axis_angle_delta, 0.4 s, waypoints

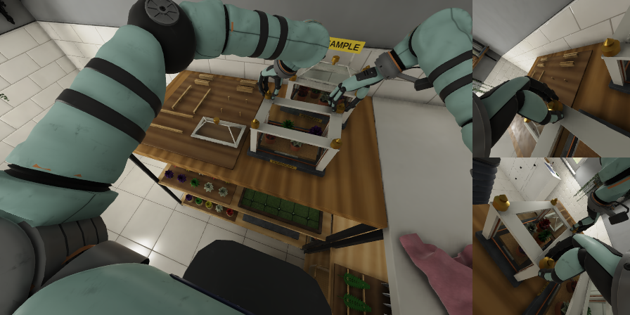R 626 -116 150, 0 1 -100, -15 99 1, 21, tips 13 22 105, 18 56 106, 4 55 105. L 636 103 150, 0 -1 -100, -49 -87 0, 20, tips 12 -23 105, 21 -55 105, 6 -57 106. Base. Head 20 47. Camera 158 26 493, 50 24 -83, 34 -94 -6

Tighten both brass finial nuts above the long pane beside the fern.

right position: -0.1 0.2 0.0; rotation: -0.35 0.01 -0.93 2.1; gripper: 0.3; thumb: 0.1 1.2 -0.3; index: 0.0 -0.8 -0.2; middle: 0.0 -0.1 -0.1
left position: -0.1 0.0 0.0; rotation: 0.20 -0.11 -0.97 1.6; gripper: 0.3; thumb: 0.1 -0.9 -0.3; index: -0.1 0.3 -0.1; middle: -0.1 0.5 -0.2
base: -0.1 0.0 0.0
head: -0.1 0.0
